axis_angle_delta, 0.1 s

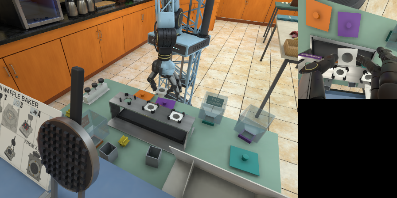R 502 311 198, 0 0 -100, -44 90 0, 52, tips 0 -39 176, 30 94 176, 0 36 178, -30 96 176. Camera 1123 800 732, -58 -54 -61, -69 72 2

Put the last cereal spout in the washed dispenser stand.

position: 2.8 -2.1 1.6; rotation: 0.00 0.00 -1.00 18.0; gripper: 3.7; thumb: 0.0 1.2 -0.2; index: 0.0 0.0 0.0; middle: 0.0 -1.9 -0.5; ring: 0.0 0.0 0.0
